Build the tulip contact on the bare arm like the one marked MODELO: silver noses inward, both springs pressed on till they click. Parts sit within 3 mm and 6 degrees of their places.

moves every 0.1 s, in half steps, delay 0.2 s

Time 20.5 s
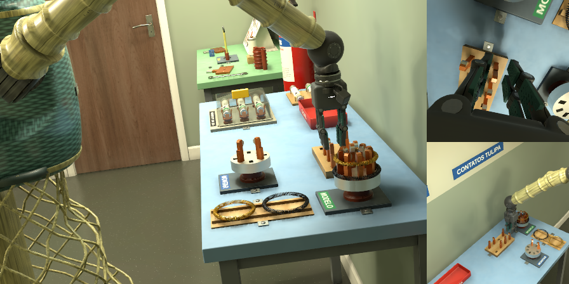C518 R562632621500600500400500496028e470499593

R499514503499500498472
hold
R498500501500500500500
hold
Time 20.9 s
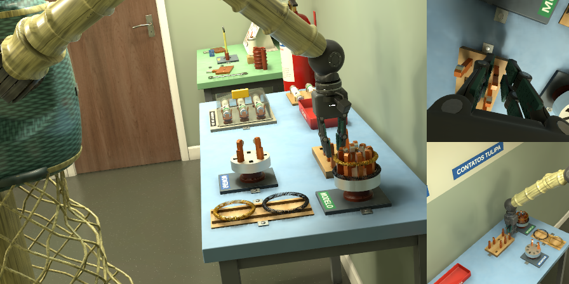C518 R562636621500600500400500496012e472502594

R500498500
R500486500
R498466501e488486491
R494436502e476470487
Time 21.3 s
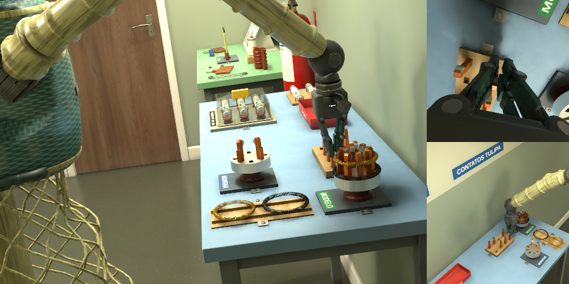C518 R562636621500600500400500496009e472502594

R487412500e464452487
R466398499e447434483
R437394497e429422474
R404404494e412416468
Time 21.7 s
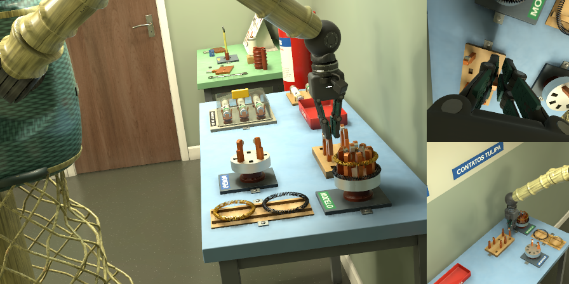C518 R560622621500600500400500496009e467495592

R380424490e402418463
R366454488e404430464
R367480490e410442468
R376494491e423454474
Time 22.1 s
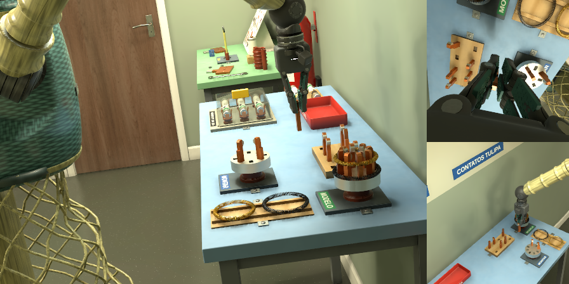C518 R539603619501600500400501496009e448477585

R393500491e436464480
R423508493e460480489
R454522497
R481546500
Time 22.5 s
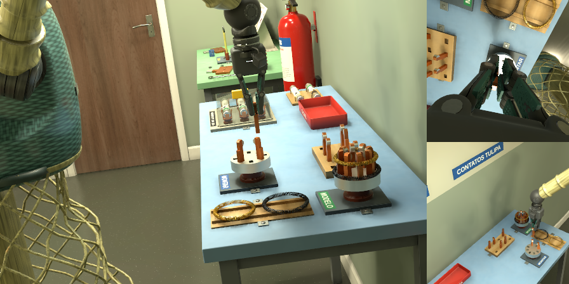C518 R514602617501600500400501496009e431466579

R496566499e539522507
R500558500
R498538501
R496518501
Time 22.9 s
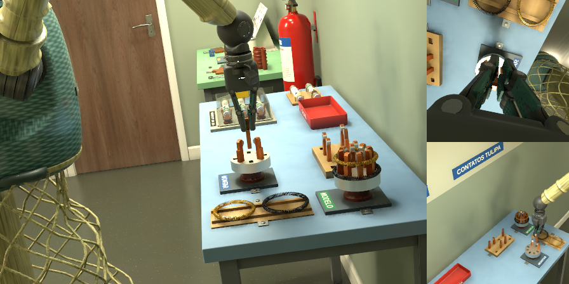C518 R510613616500600500400500496009e433467580

hold
hold
hold
hold
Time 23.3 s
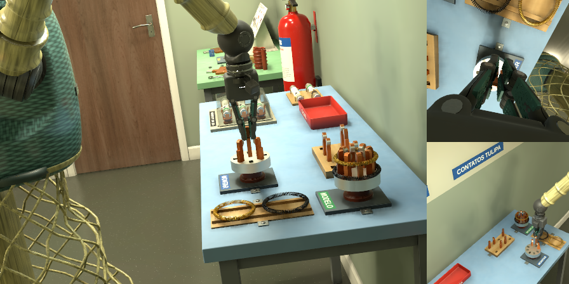C518 R510616616500600500400500496009e436469581

hold
R501504502
R501512504
R501514504
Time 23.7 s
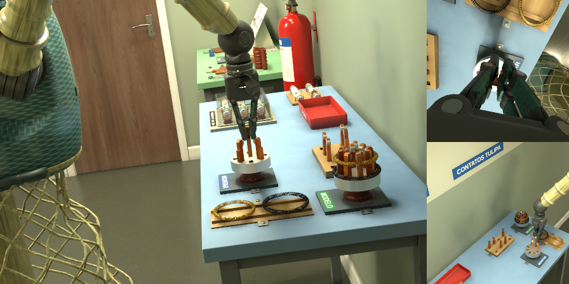C518 R510616616500600500400500496009e436469581

R499512503
R498512501
R498512501
R500516500e509510495
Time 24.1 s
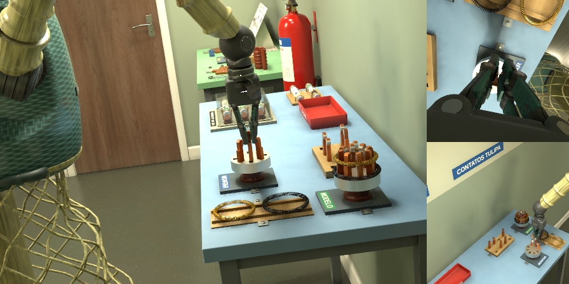C518 R510620617500600500400500496009e439470582

R500520500
R500518500
R501512502
R501506502
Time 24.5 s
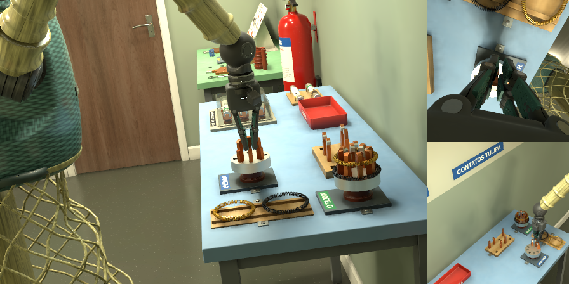C518 R510624617500600500400500496009e441472582

hold
hold
R500500500500500500510
R500500500500500500506
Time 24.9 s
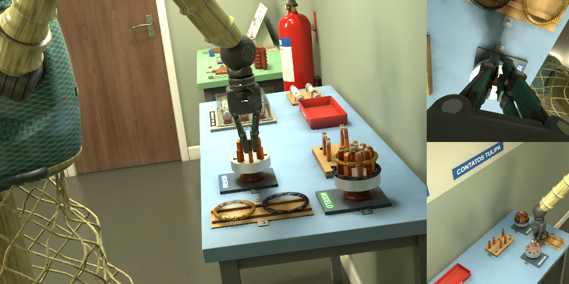C518 R510625617500600500400500496009e442473583

hold
hold
R499496503
R499484503
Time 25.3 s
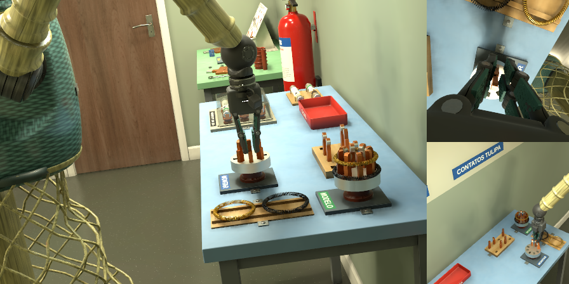C518 R510625617500600500400500496015e443473583

R498472501
R498466501
R501468502500500500513e479490488
R513480506
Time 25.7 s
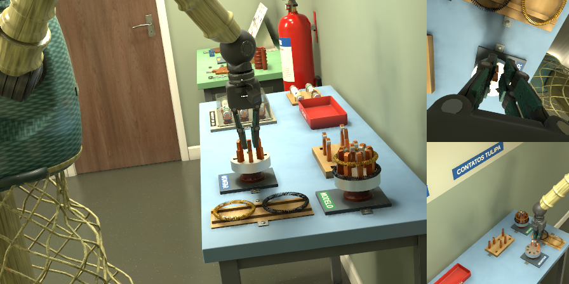C518 R510621617500600500400500496015e440472583

R530494513
R556502527500500500500
R584500538e552530526
R604502548e564540530
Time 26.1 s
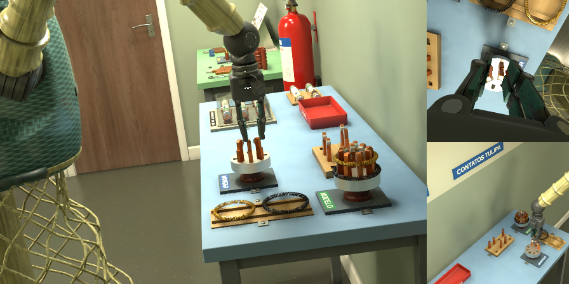C518 R514618619500600500400500496028e439471582

R614504553e573548540
R619512555e579554548
R622520557e581562554
R622528557e580570557
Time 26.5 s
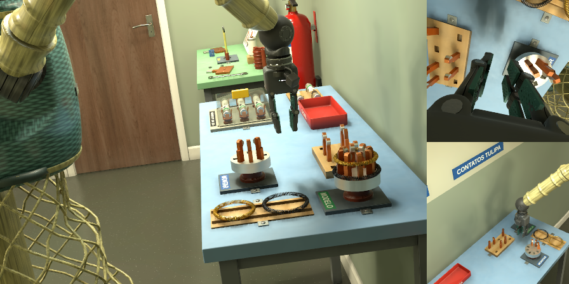C518 R537618629499600500400499496028e453479590

R621532555e576576560
R608532549e566576555
R591528542e553568549
R566520530e537550538
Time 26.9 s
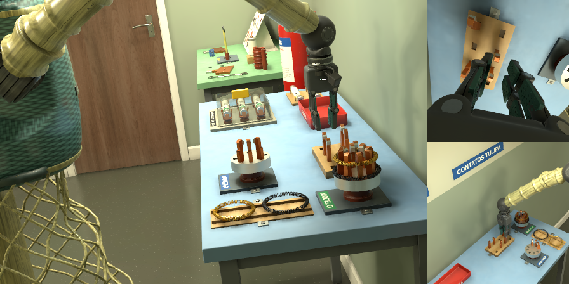C518 R563625641499600500400499496028e471495602

R540510518e521530522
R518502509
hold
hold
